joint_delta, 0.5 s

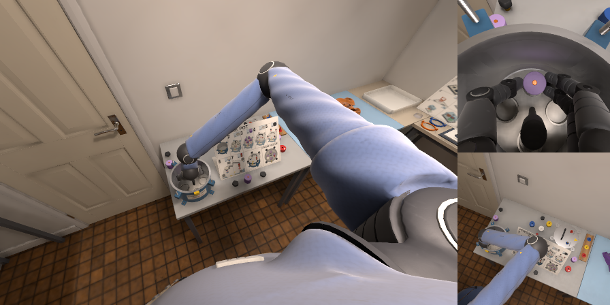R joints 83 16 -126 107 -49 -48 -101, 711 10 56, 52 5 -85, 10 -100 0, 39, tips 0 -31 176, 15 30 178, -15 30 178. Torso joints 879. Base. Head -19 50. Camera 130 -29 910, 60 -21 -77, -33 -95 0

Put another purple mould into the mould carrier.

R500500500500500500500510t500495500i500505500m500505500 B500500500 E500500
